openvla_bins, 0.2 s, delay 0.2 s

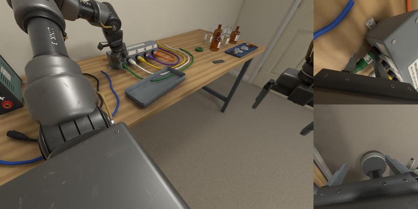R 344 33 363, 0 72 70, 62 55 -57, 110. L -206 -238 781, -1 44 90, 22 -88 43, 45. Camera 1228, 0 -72 -70

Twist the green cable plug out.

128 128 128 128 128 128 255 128 128 128 126 132 134 139
